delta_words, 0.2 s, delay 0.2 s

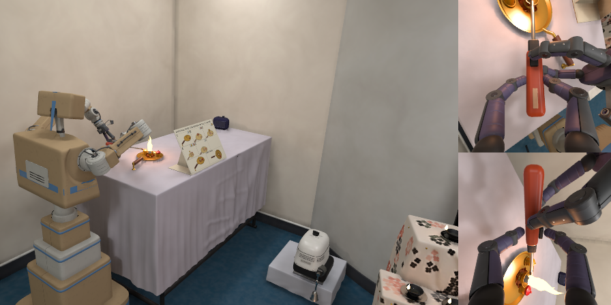R -674 736 2135, -44 46 78, -3 -87 50, 33, tips 0 -25 145, 0 24 146. L -707 728 2122, 57 82 -1, 59 -42 -69, 23, tips 0 20 145, 0 -19 146. Base. Camera 1765, 2 33 94, 100 -6 0

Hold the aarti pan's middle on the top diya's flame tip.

R left 3 up 6 near 8 tipaway 0 open 14t500493501i500507501 L left 5 up 4 near 3 tipaway 0 close 14t500472486i500537479
